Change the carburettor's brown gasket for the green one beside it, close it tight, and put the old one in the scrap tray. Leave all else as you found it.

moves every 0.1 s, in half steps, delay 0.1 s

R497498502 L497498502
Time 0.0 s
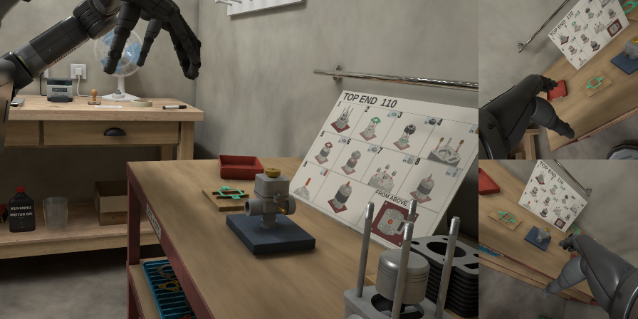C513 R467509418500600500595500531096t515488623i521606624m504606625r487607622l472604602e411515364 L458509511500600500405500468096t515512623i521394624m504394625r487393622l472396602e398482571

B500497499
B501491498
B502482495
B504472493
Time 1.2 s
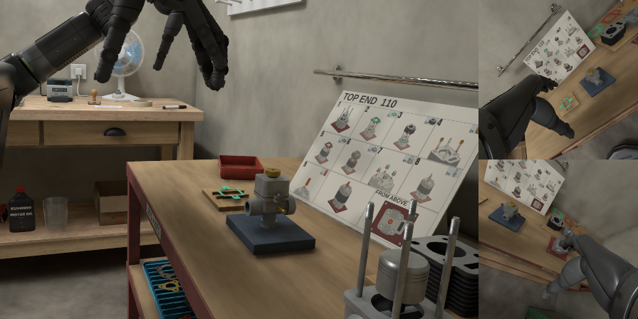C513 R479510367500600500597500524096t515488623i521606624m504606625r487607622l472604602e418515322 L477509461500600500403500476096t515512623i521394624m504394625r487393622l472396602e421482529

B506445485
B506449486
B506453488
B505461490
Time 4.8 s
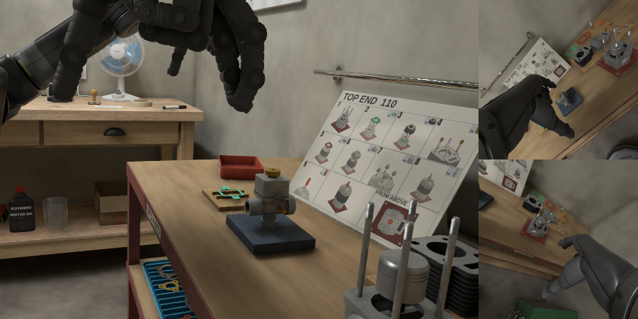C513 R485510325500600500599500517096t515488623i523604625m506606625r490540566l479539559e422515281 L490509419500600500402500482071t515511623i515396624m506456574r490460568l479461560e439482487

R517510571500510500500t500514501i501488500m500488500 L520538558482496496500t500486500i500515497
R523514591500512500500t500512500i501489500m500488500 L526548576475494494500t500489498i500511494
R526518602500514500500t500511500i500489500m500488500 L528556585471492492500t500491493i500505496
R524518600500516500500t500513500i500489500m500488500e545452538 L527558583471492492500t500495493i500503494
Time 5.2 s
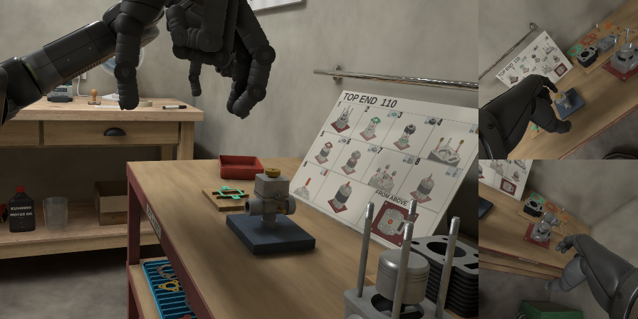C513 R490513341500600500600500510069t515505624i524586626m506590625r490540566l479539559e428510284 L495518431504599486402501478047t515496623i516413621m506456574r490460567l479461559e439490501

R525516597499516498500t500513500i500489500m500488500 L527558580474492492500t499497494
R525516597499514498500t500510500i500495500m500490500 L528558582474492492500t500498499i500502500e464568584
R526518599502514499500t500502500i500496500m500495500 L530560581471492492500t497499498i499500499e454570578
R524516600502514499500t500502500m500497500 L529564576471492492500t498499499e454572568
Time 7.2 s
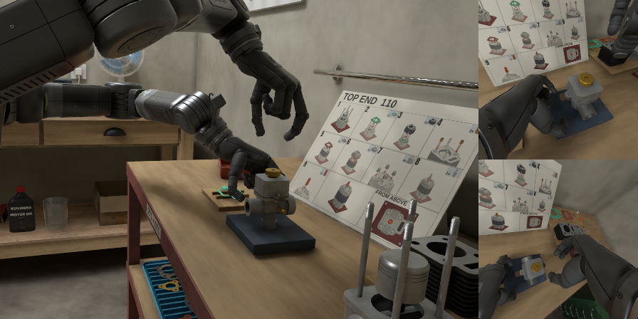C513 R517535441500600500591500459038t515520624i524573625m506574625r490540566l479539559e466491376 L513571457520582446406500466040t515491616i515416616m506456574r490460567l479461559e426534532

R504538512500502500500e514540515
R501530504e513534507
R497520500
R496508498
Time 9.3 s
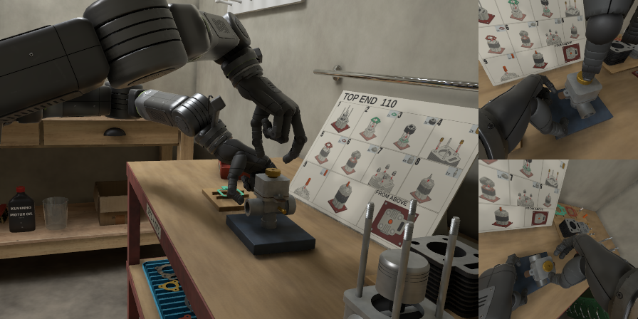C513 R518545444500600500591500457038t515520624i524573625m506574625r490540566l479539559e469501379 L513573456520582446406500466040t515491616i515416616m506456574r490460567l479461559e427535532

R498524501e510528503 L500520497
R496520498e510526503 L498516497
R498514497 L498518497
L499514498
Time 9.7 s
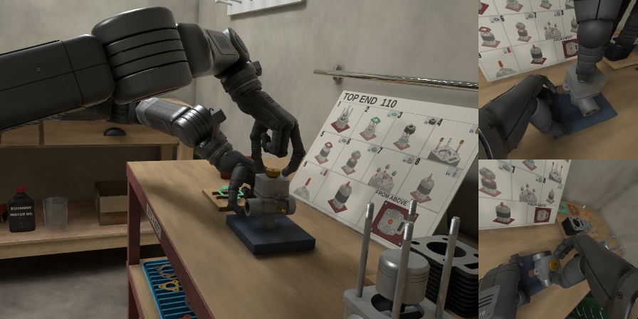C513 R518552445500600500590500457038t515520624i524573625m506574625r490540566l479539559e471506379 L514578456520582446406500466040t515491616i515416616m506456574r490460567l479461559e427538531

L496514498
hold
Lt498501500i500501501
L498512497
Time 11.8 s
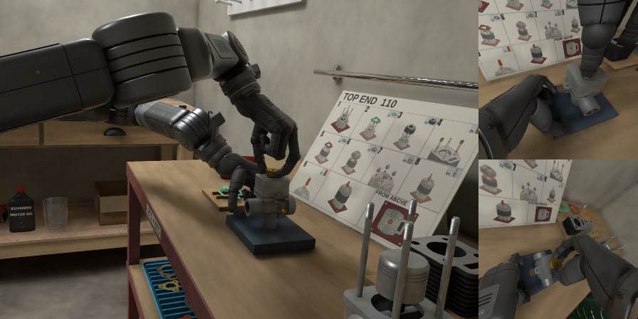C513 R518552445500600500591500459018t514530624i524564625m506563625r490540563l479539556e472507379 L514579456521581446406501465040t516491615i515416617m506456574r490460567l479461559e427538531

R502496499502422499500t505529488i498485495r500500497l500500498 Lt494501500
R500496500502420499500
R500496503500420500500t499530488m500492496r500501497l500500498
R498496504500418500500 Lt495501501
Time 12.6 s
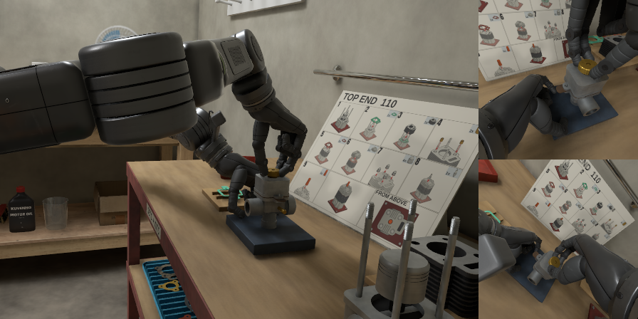C513 R518552444500600500578500563016t520532624i525566625m505560624r490541557l479540552e476513353 L514579455520581446406500465040t515491615i514416616m506456574r490460567l479461559e427538531

R500496503502456499500 Li500499501
R500496500500484500500t502526489i496485494r500502499l500501499 Li500499500
hold
Rt506528489i497486495
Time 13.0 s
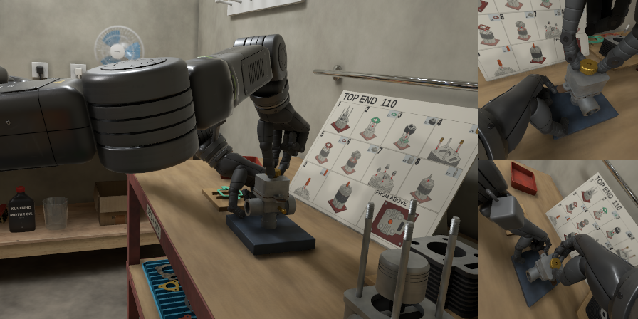C513 R518552445500600500552499585017t511531623i525563625m506563625r490542556l478541551e477518352 L514579456520581446406500465040t515491616i515416617m506456574r490460567l479461559e427538531

Rt504520493i498490497m499490496 L496514498
Rt501506498i499497499m500497499
Rt499500500i500501500m500501500r500499500 Lt494501500
Rt500499500i500501500m500501500
Rt500499500i500502500m500502500
Rt500498500i500502500m500502500 Lt494502501
Rt501493500i500506500m500506500r500499502l500499501
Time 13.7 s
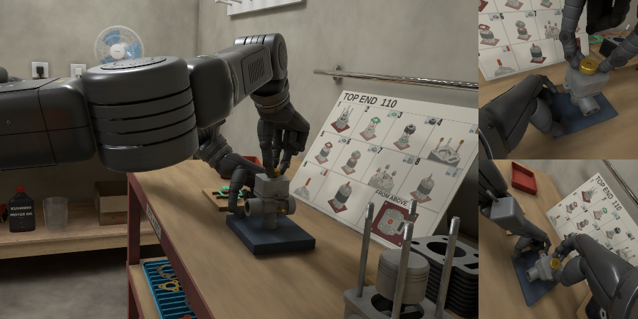C513 R518552445500600500552500585022t511528624i525566625m506565625r490542556l478542551e477517352 L514579455520581445406500465040t515490615i515415616m506456574r490460567l479461559e427538531

Rt502493500i499507500m500507500r500499506l501497503
R499500498t503495500i499504500r500499505l500499504
Rl500499503
R499500498500502500500t502497501i500503500m500503500r500500502l500499505
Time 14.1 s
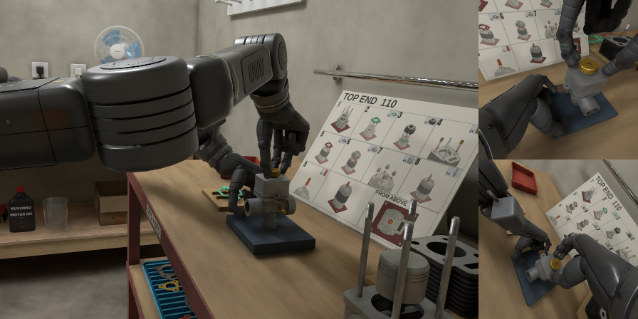C513 R518552445500600500552500585036t513521624i524572625m506572625r490541561l478540554e477517352 L514579455520581445406500466040t515490615i515415616m506456574r490460567l479461559e427538531

R503498500500512500500t501492501i500508500m500508500r500500502
R504498502500522500500t501489500i500512500m500511500r500500502l501500504
R505498504500528500500m500509500r500500502
R505498504500528500500r500500502
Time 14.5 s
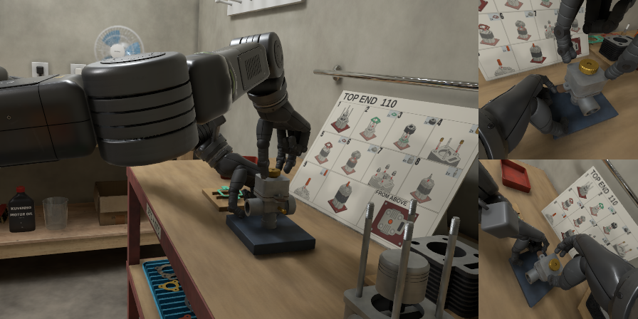C513 R519552445500600500561500579054t515513624i524582625m506581625r490541563l479539559e477516353 L514579455520581445406500466040t515490616i515415616m506456574r490460567l479461559e427538531

R505496504500528500500r500500502 Li499500500
R504498502500528500500 Lt493503500
R506498501502530499500 Li499500501
R510498503502526499500
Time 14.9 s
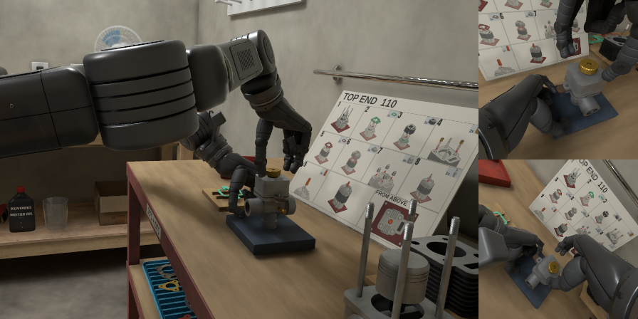C513 R520552446500600500577500564060t515510624i524584625m506584625r490541565l479539560e477514355 L514579455520581445406500466040t515490615i515416616m506456574r490460567l479461559e427538531

R522498503500514500500
R535498503
R534498501
R530498502
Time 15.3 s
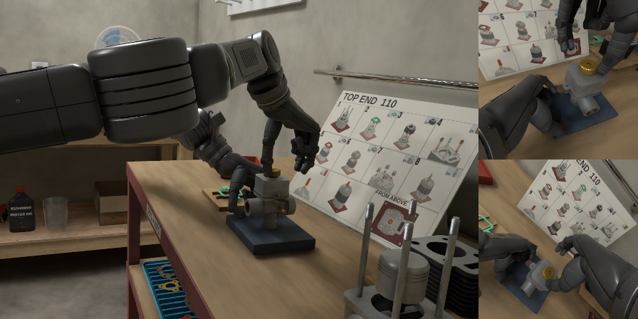C513 R525552447500600500582500557066t515504624i524584625m506584625r490541565l479539560e476513359 L514579455521581446406500465040t515490615i515416617m506456574r490460567l479461559e427538531

R524498512t501508501
R514498522t502508501
R502498526t504509501
R491498527 Li500499500
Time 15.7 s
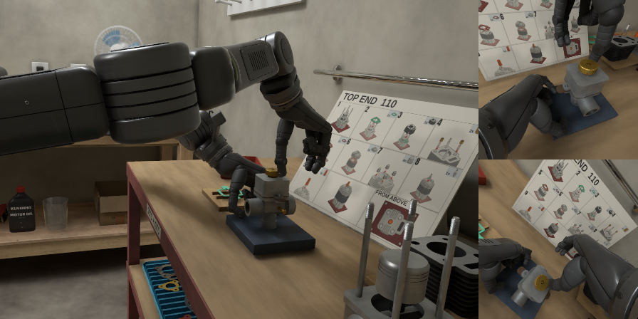C513 R530552449500600500582500557061t511508624i524584625m506584625r490541565l479539560e476514363 L514579455520581446406500465040t514491615i515416617m506456574r490460567l479461559e427538531

R482498526t507504500
R473498521t508500500 Lt495502500
R471498508t507496500
R472498494500502500500t505493501
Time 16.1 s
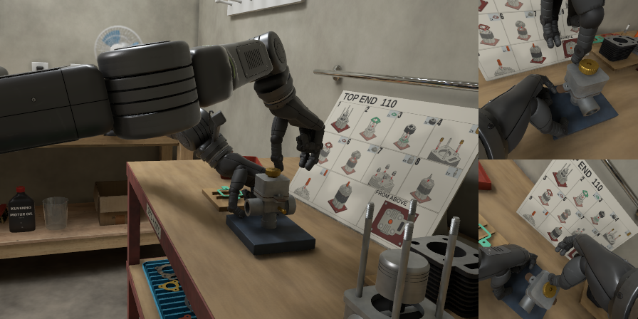C513 R527552454500600500582500557052t516518624i524584625m506584625r490541565l479539560e476513367 L514579455520581445406500465040t515491615i515416617m506456574r490460567l479461559e427538531

R478500482t502491501
R483500475t499490500
R494500472t496490500
R504498472t494491499
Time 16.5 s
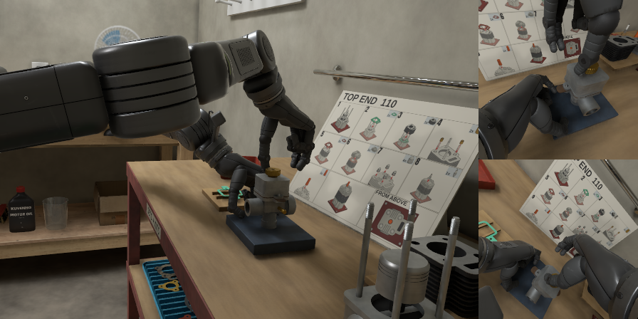C513 R523552451500600501583499556057t522512625i524584625m506584625r490541565l479539560e476512363 L514579455520581445406500465040t515490615i515415617m506456574r490460567l479461559e427538531

R513498475t492494500
R520498480t491498500 Li499500499
R524498489t490503500
R526498498t492507500
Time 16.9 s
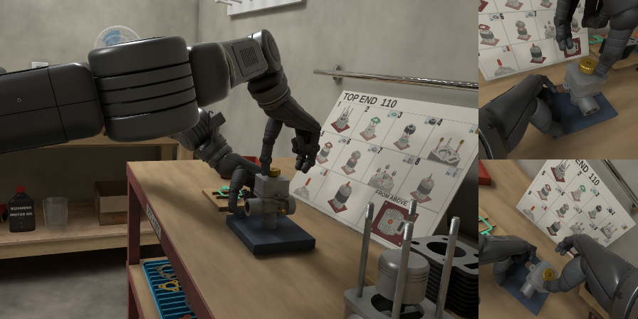C513 R525551447500600500583500556070t517500624i524584625m506584625r490541565l479539560e476513360 L514579455520581445406500465040t515490615i515415616m506456574r490460567l479461559e427538531

R523498510t495509500
R515498519t500509500 Li500500501
R503498523t502507500 Li500500501
R493498523t504505500
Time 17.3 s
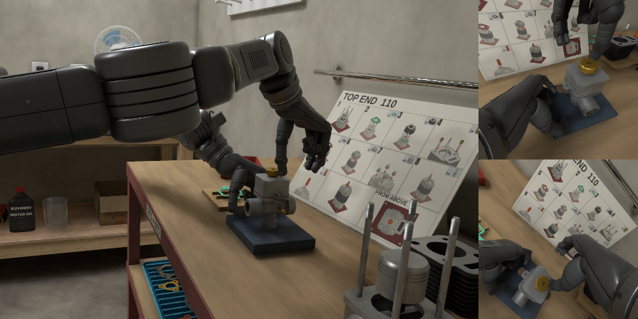C513 R530551450500600500583500557060t509509624i524584625m506584625r490541565l479539560e476513364 L514579455520581445406500466040t515491615i515416616m506456574r490460567l479461559e427538531

R483498521t506503500 Lt494503500
R476498518t508501501
R471500508t510497501
R469500493t508493501
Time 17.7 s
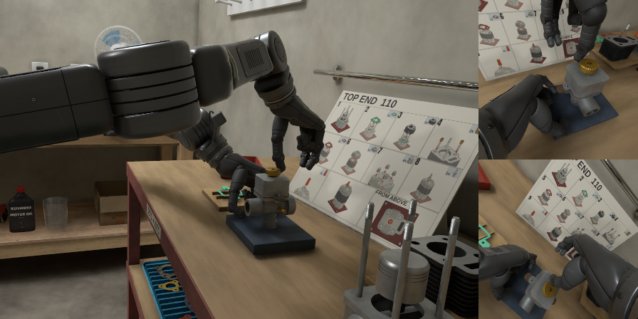C513 R527551454500600501582500557052t512518623i524584625m506584625r490541565l479539560e476513367 L514579455520581445406500465040t515491615i515416616m506456574r490460567l479461559e427538531

R475500481t506490501 Lt494503500i499499501
R483498475t502487501 Lt494504500
R495498471t498488500
R505500471t495490500
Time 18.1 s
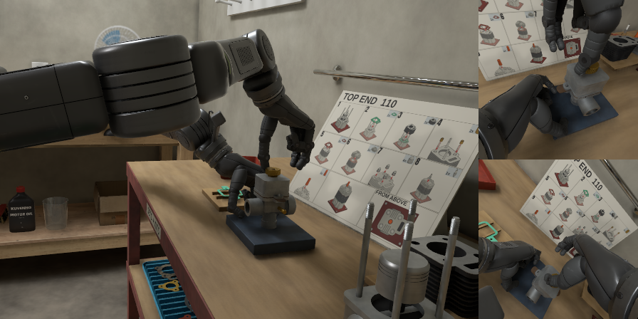C513 R523551452500600501582499557058t523511625i524584625m506584625r490541565l479539560e476512363 L514579455521581445406500465041t515491615i515416616m506456574r490460567l479461559e427538531

R513500475t492494500 Lt495505500
R520500480t491498500
R525498486t491503500
R526498495t492507500 Lt495506499
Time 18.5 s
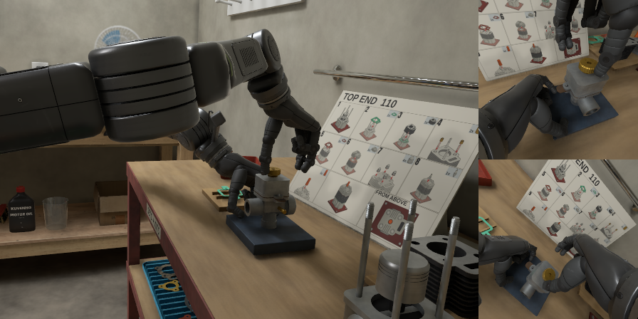C513 R525551448500600500583500556070t518499624i524584625m506584625r490541565l479539560e476513360 L514579455521581445406500465041t514492615i515416617m506456574r490460567l479461559e427538531

R523498507t495510500
R515498519t499510500 Lt495506499
R504498525t502508500 Li500498501
R492498526t504506500 Lt496506500
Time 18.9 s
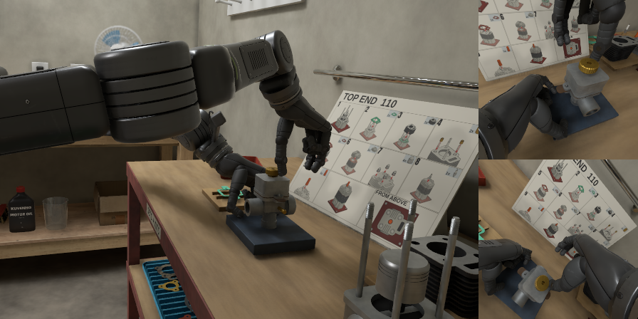C513 R530551450500600500582500557061t509508624i524584625m506584625r490541565l479539560e476513364 L514579455521581446406501465043t514494614i515417616m506456574r490460567l479461559e427538531

R483498521t506503500
R475498517t508500501
R471498505t509496501
R469500493t508493501 Lt497505500
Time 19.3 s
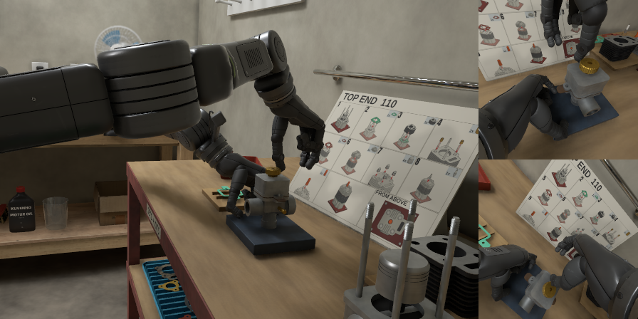C513 R527551454500600501582499557052t512518623i524584625m506584625r490541565l479539560e476513367 L514579456521581446406500465044t514495614i515417617m506456574r490460567l479461559e427538531

R475500481t505490501 Li499497500
R485500474t501488501
R495498471t498488500 Lt497505500
R504500472t495490500
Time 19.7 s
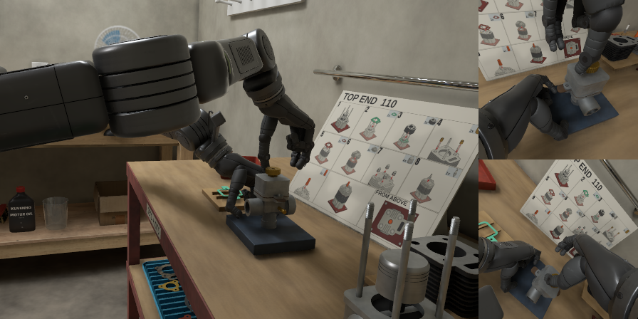C513 R523551452500600501582499557058t522512625i524584625m506584625r490541565l479539560e476512363 L514579456520581445406500466045t514496614i516416617m506456574r490460567l479461559e427538531

R504500479t493493500
R503500488t492498500
Rt492502500
Rt495504499 Li498498500
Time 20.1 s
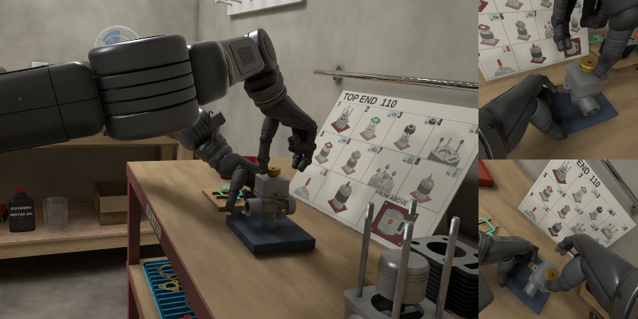C513 R523551449500600500583500556067t516502624i524584625m506584625r490541565l479539560e476512360 L514579456520581446406500466046t514496614i515416616m506456574r490460567l479461559e427538531

Rt497505500
Rt498506500 Lt498504500
R505498494t499507500
R514498489500498500500t500508500
R523498490t500509500
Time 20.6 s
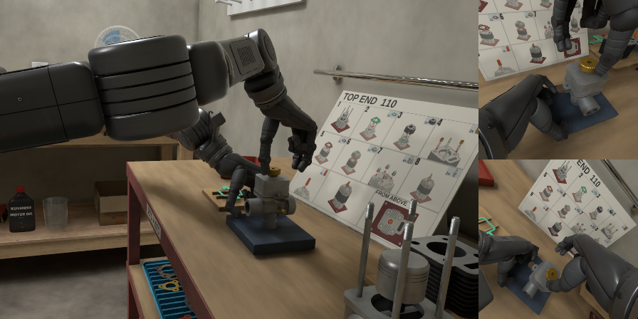C513 R523551448500600500583500557066t513504624i524584625m506584625r490541565l479539560e476512360 L514579455520581446406501466047t514497614i515415616m506456574r490460567l479461559e427538531

R525498496t500510500
R523498507t501511500
R519496518t503510500
R508496524 Li499498501
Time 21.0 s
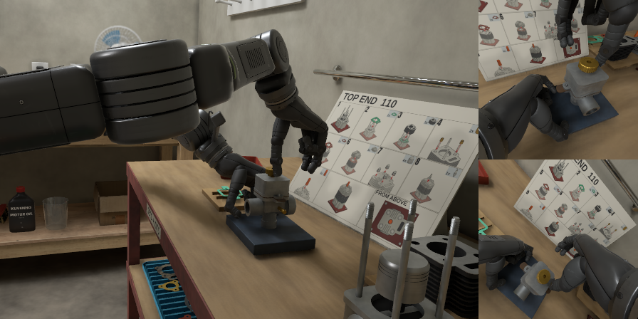C513 R528551447500600500582500557061t511509624i524584625m506584625r490541565l479539560e476513361 L514579455520581446406501466047t514498614i515415616m506456574r490460567l479461559e427538531

R500498526t504503500 Li499498501
R487498523t505500500
R479498519t505499501 Li499498501
R475500510t505496501
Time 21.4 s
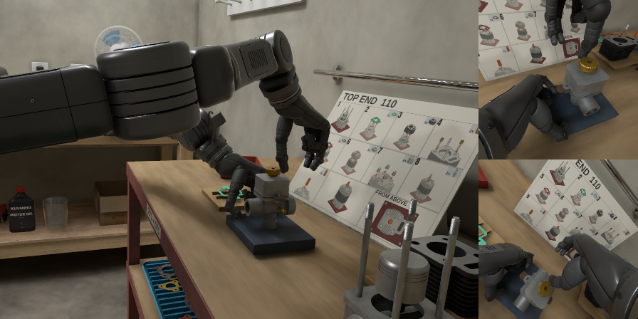C513 R529551453500600500582500557053t513516624i524584625m506584625r490541565l479539560e476513367 L514579455520581446406501466047t514498614i515416616m506456574r490460567l479461559e427538531

R473500498t502495501
R476498488t502492500
R483498478t500490500
R491498472t498489500
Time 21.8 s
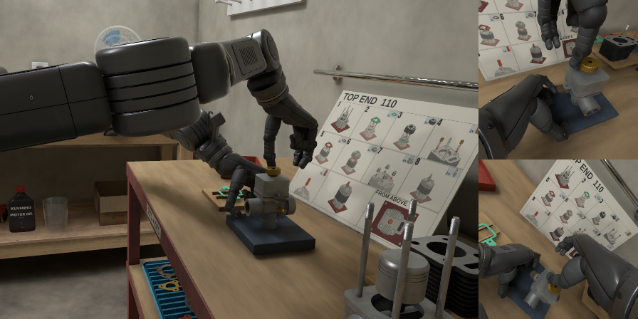C513 R524551454500600500582500557052t519517624i524584625m506584625r490541565l479539560e476512365 L514579456521581446406501466047t515498614i515416616m506456574r490460567l479461559e427538531

R501500469t495489500
R509500473t493492500
R519498475t491496500
R523498484t491501500
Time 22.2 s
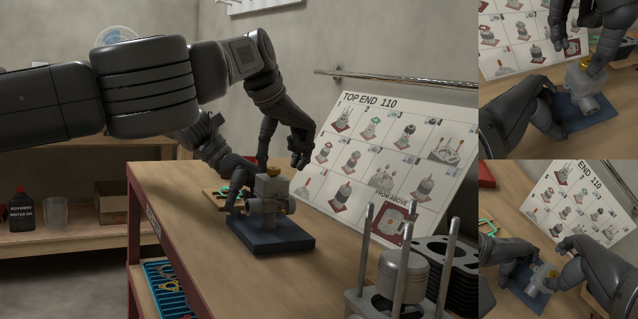C513 R523551449500600500582500557066t521503624i524584625m506584625r490541565l479539560e476512361 L514579455521581446406501466048t515498614i515415617m506456574r490460567l479461559e427538531

R527498492t493505500
R525498503t496508500
R519498515t499507500
R510498523t502507500
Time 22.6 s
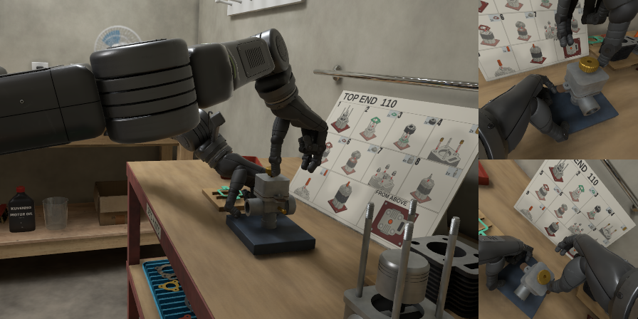C513 R528551448500600500582500557066t510504624i524584625m506584625r490541565l479539560e476513362 L514579455521581446406501466048t514498614i515416616m506456574r490460567l479461559e427538531

R500498526t504506500
R487498523t506504500
R479498519t507501500
R473498511t509498501
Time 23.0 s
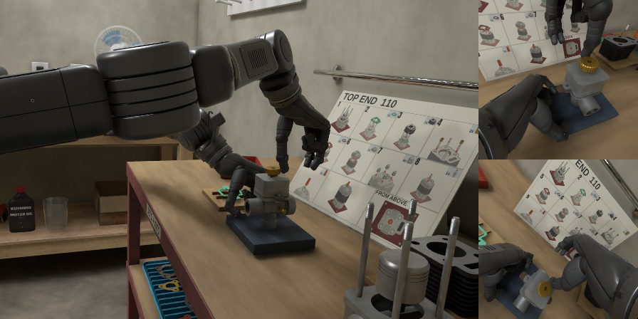C513 R529551452500600500582500557056t508514623i524584625m506584625r490541565l479539560e476513367 L514579455521581446406501466048t514499614i515416616m506456574r490460567l479461559e427538531

R470498500t508494501
R473500488t506492501
R480500478t503489501
R491498472t499489500
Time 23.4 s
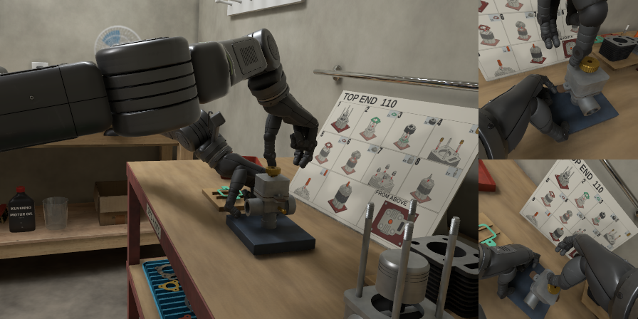C513 R524551454500600500582500557053t519516624i524584625m506584625r490541565l479539560e476512366 L514579456521581446406501466048t515499614i515416616m506456574r490460567l479461559e427538531

R501500469t496490500
R508500471t494493500
R518500474t492496500 Li498498500
R522498483t491501500
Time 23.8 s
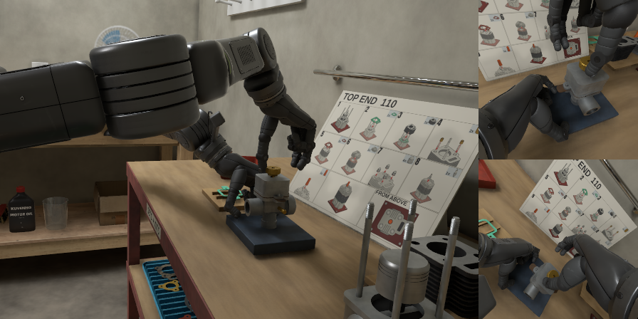C513 R524551449500600501582500557067t521502624i524584625m506584625r490541565l479539560e476512360 L514579455521581446406501466048t515498614i515416616m506456574r490460567l479461559e427538531

R527498492t491505500
R525498503t493508500
R519500515t498508500
R509498521t501507500
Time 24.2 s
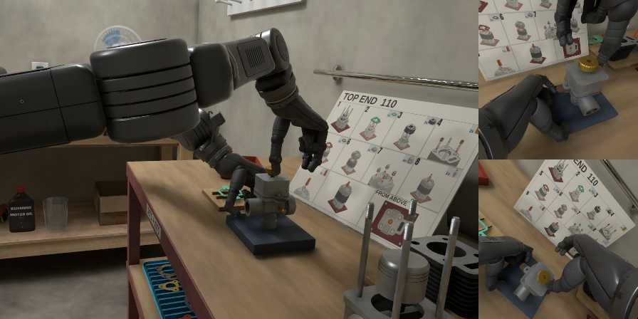C513 R528551448500600500582500557065t510504624i524584625m506584625r490541565l479539560e476513362 L514579455520581446406501466048t514499614i515415616m506456574r490460567l479461559e427538531

R498498524t503505500 Li499498501
R489498521t505503500
R479498519t506500500
R473498508t506496501
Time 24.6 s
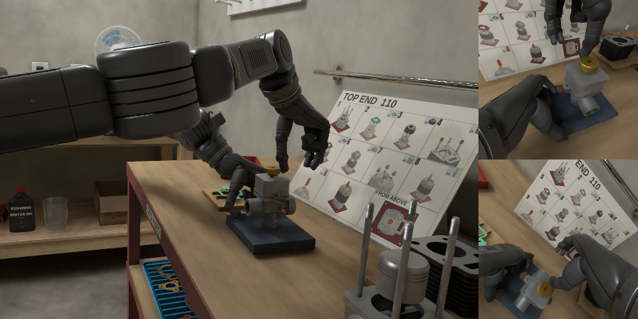C513 R529551453500600500582500557055t511514624i524584625m506584625r490541565l479539560e476513367 L514579455520581446406501466048t514499614i515416616m506456574r490460567l479461559e427538531

R472500496t504495501
R476500486t502492501
R484498477t499493500
R492498473t497494500 Lt497502500
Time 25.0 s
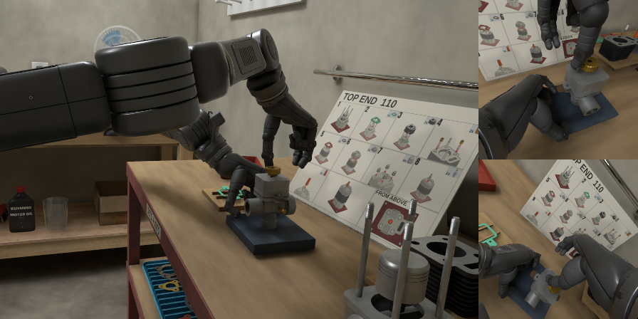C513 R523551453500600500582500557058t519511625i524584625m506584625r490541565l479539560e476512364 L514579455521581446406501466048t514499614i515416616m506456574r490460567l479461559e427538531

R501500472t495498500i500499500m500499500
R493500468t495500500i500493500m500494500
R473504465t496500500i500489500m500489500
R466502473500524500500t499516499i499493500m500493499r500500499l500500499
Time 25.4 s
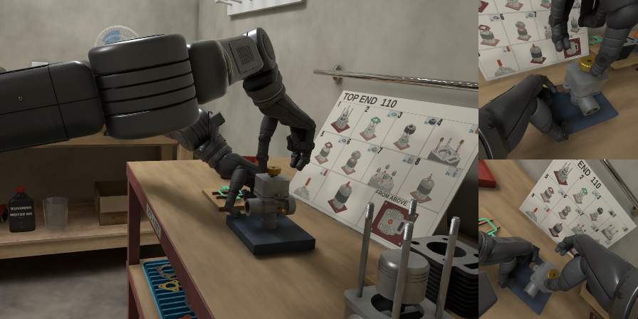C513 R522551448500600500582500557062t516506625i524582625m506583625r490541565l479539560e476512359 L514579455521581446406501466048t514499614i515416616m506456574r490460567l479461559e427538531

R481500485500562500500t502538493i498485498m500485496r500500497l500500497
R493498498500588500500t499500500i500498500m500498500r500499501l500500501
R500498503500596500500t499492501l500500501
R501498502500574500500t499491502i501505501r500500502
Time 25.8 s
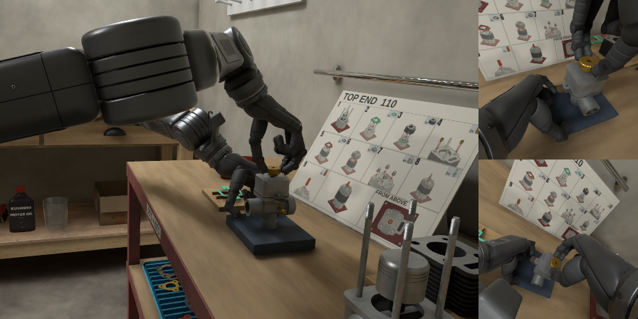C513 R518552445500600501597500523025t516528623i523569624m506569623r490540564l479539558e475508361 L514579455521581446406501466048t514499614i515416616m506456574r490460567l479461559e427538531

R500498497500536500500t500502500
R499498496t500504500
hold
Rt500501500
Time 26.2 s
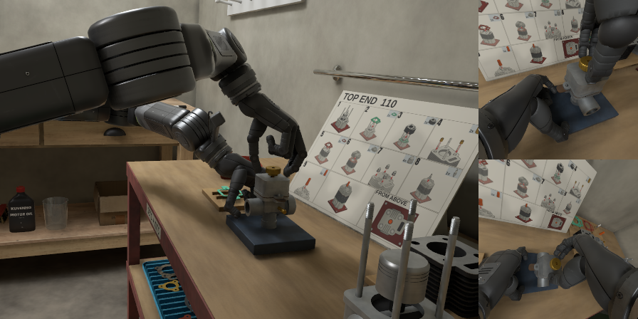C513 R518551445500600501599500489039t515519625i524573625m506573625r490540566l478539559e474506369 L514579455521581446406501466048t514499614i515416616m506456574r490460567l479461559e427538531

hold
R500498500
hold
R500500500
hold
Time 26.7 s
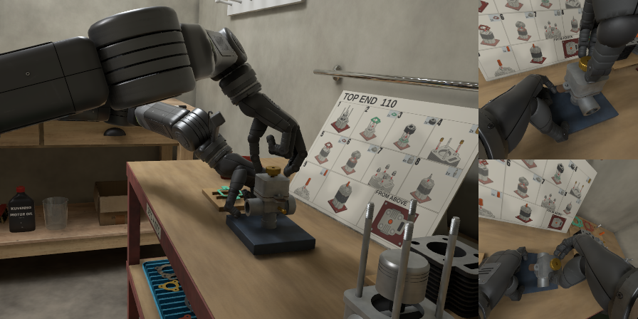C513 R518551445500600501599500489038t515520625i524573625m506573625r490540566l478539559e473506370 L514579455521581446406501466048t514499614i515416616m506456574r490460567l479461559e427538531

hold
Rt500501500i500499500
Rt500506500i500495500m500496500
hold
Rt500505500i500495500m500495500
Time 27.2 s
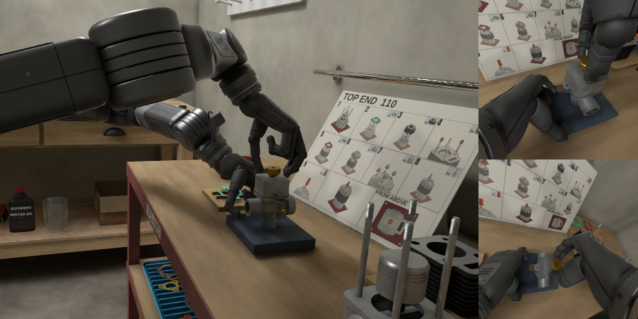C513 R518552445500600501599500489031t515524625i524569625m506570625r490540566l478539559e473506370 L514579455521581446406501466048t514499614i515416616m506456574r490460567l479461559e427538531

Rt500505500i500495500m500495500
Rt500505500i500495500m500496500
Rt500500499i500495500m500495500
Rt500499499i500495500m500495500
